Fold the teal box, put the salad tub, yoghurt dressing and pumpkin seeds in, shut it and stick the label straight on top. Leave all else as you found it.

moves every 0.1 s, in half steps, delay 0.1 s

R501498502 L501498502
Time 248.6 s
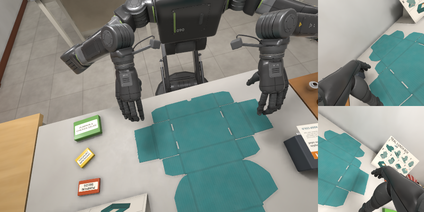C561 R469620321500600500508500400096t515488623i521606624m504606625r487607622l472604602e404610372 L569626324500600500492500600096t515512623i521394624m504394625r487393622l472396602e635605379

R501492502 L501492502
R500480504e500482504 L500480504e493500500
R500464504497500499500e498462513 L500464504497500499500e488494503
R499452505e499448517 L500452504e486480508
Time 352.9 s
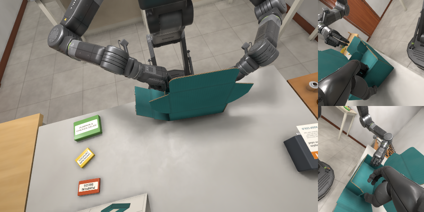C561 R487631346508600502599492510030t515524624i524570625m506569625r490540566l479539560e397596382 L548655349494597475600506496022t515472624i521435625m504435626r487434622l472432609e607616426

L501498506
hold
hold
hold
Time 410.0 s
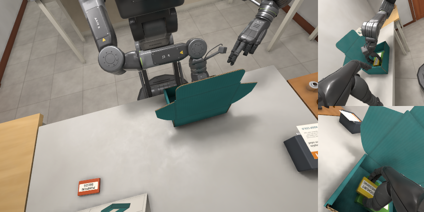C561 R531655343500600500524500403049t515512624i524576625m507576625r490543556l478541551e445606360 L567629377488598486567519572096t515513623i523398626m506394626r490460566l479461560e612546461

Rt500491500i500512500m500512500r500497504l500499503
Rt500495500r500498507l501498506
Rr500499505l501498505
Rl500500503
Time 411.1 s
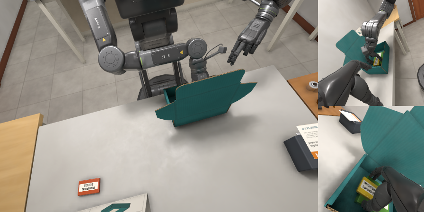C561 R531655343500600500524500403069t515505624i524589625m507589625r490540566l478539559e445606360 L567629377488598486567519572096t515513623i523398626m506394626r490460566l479461560e612546461

R497424499e508444470
R495406499e504424460
R482420501i500501500e497436467
R451446504500502500500e464464475
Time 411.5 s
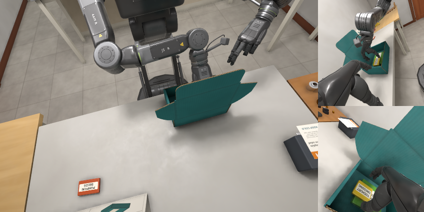C561 R531643343500600500524500403075t515501624i523592626m507592625r490540566l478539559e446597355 L567629377488598486567519572096t515513623i523398626m506394626r490460566l479461560e613546461

R415474506e430492481
R393494508500502500500e410504486
R389500509500502500500e404506492
R389500509501504502500e401504499
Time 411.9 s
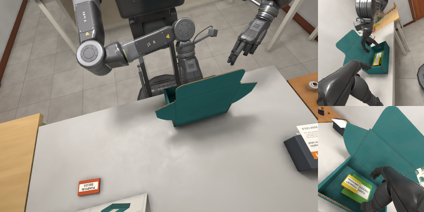C561 R517636344501600500523499403076t515501624i524592626m507593625r490540566l478539559e433593350 L567629377488598486567519572096t515513623i523398626m506394626r490460566l479461560e613546461

R391500509e400500504
R396500497e398494510
R402504480501502502500e396490513
R411506453500504500500e405490520
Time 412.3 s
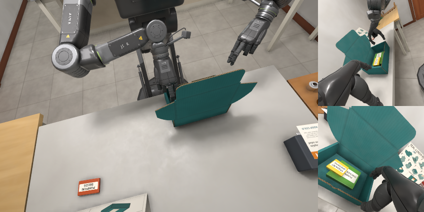C561 R494636345500600500521500402076t515501624i524592626m507593625r490540566l478539559e411593351 L567629377488598486567519572096t515513623i523398626m506394626r490460566l479461560e613546461

R421510431e415494525
R426512419
R427512418500502500500
R426510416
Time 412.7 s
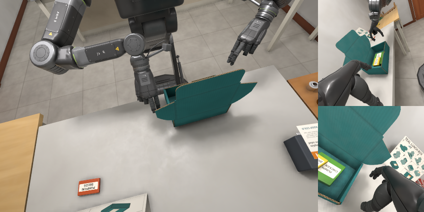C561 R478638332500600500520500402076t515501624i524592626m507593625r490540566l478539559e393591356 L567629377488598486567519572096t515513623i523398626m506394626r490460566l479461560e613546461

R427510418500502500500
R426510416500502500500
R429510417500502500500e463478515
R428510415
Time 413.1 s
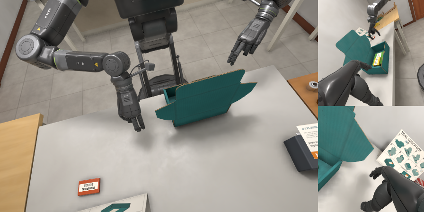C561 R463640315500600500518500402076t515501624i524592626m507593625r490540566l478539559e381588361 L567629377488598486567519572096t515513623i523398626m506394626r490460566l479461560e613546461

R426510416500502500500
R427512418500504500500
R427512418
R429510417
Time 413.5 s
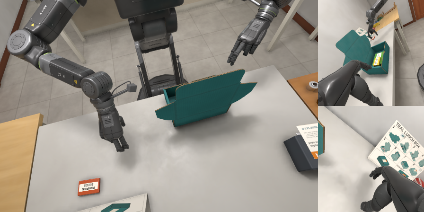C561 R448643297500600501517501401076t515501624i524592626m507593625r490540566l478539559e377585363 L567629377488598486567519572096t515513623i523398626m506394626r490460566l479461560e613546461

R427510418497502499500
R427510418e508492490
R427512418500504500500
R430510418
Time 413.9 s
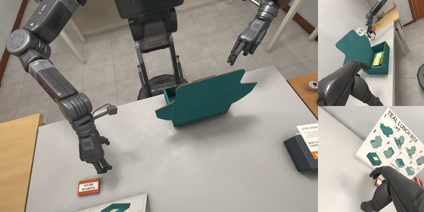C561 R433646280500600500515500401076t515501624i524592626m507593625r490540566l478539559e377584362 L567629377488598486567519572096t515513623i523398626m506394626r490460566l479461560e613546461

R430510418
R430508418497502499500
R433508423
R456506450498502501500
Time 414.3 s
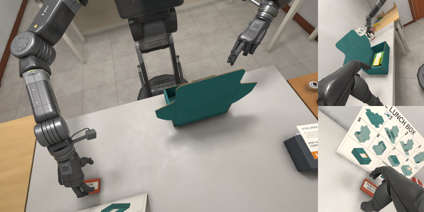C561 R419648263501600501514501401076t515501624i524592626m507593625r490540566l478539559e385584357 L567629377488598486567519572096t515513623i523398626m506394626r490460566l479461560e613546461

hold
hold
hold
hold
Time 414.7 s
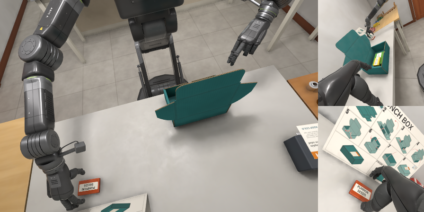C561 R413649256500600500513500401076t515501624i524592626m507593625r490540566l478539559e391585354 L567629376488598486567519572096t515513623i523398626m506394626r490460566l479461560e613546461

hold
hold
R499500503
hold
hold
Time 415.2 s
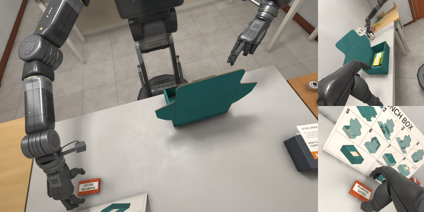C561 R413649256500600500513500401076t515501624i524592626m507593625r490540566l478539559e391585354 L567629377488598486567519572096t515513623i523398626m506394626r490460566l479461560e613546461

hold
R498520501
R497542502
R497552502
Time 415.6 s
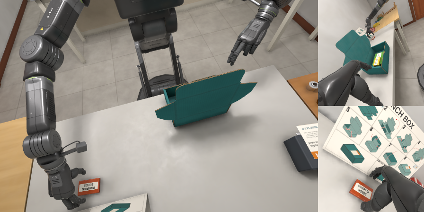C561 R413652257500600500513500401076t515501624i524592626m507593625r490540566l478539559e391586354 L567629377488598486567519572096t515513623i523398626m506394626r490460566l479461560e613546461

R497546499
R498540501
R499530503
R499516503
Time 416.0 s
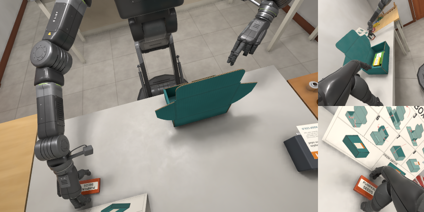C561 R413662257500600500513500401076t515501624i524592626m507593625r490540566l478539559e396591354 L567629377488598486567519572096t515513623i523398626m506394626r490460566l479461560e613546461

hold
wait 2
Rt500504500i500498500m500497500
Rt500506500i500496500m500495500
Rt500506500i500496500
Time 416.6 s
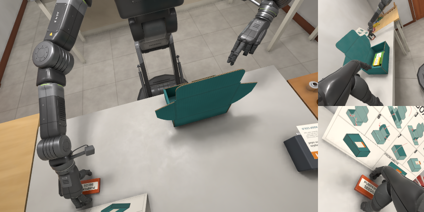C561 R413662257500600499513499401075t515501624i524592626m506592625r490540566l478539559e397592354 L567629377488598486567519572096t515513623i523398626m506394626r490460566l479461560e613546461

Rt500506501i500496500m500495501
Rt500506501i500495500m500495501
Rt500505500m500495500
Rt500503500i500495500m500495500
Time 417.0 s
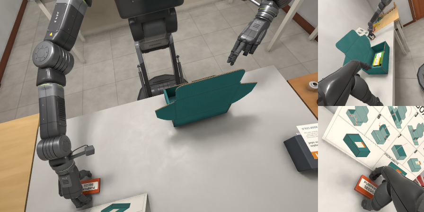C561 R413662257500600500513500401066t515507625i523587625m506589625r490540566l478539559e397591354 L567629377488598486567519572096t515513623i523398626m506394626r490460566l479461560e613546461

Rt500503500i500495500m500495500
Rt500504500m500495500
Ri500495500m500495500
Ri500495500m500495500
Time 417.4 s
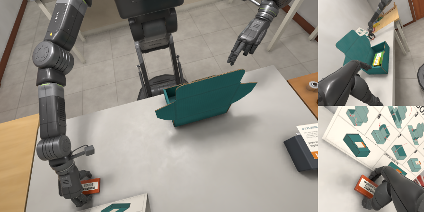C561 R413662257500600500513500401059t515509625i524582625m506583625r490540566l478539559e397591354 L567629377488598486567519572096t515513623i523398626m506394626r490460566l479461560e613546461

Rt500504500m500495500
Rt500505500i500495500m500495500
Ri500495500m500495500
Rt500505500i500495500m500495500
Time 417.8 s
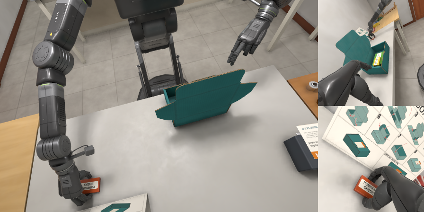C561 R413662257500600500513500401052t515511625i524579626m506577625r490540566l478539559e397591354 L567629377488598486567519572096t515513623i523398626m506394626r490460566l479461560e613546461

Rt501500500i500495500m500501500
Ri500494500m500501500
Rt501504500i500498500m500498500
Rt500510499i500496499m500495499r500500498l501500499
Rt500514499i499495499m500493499r500500497l501500497
Ri499494499
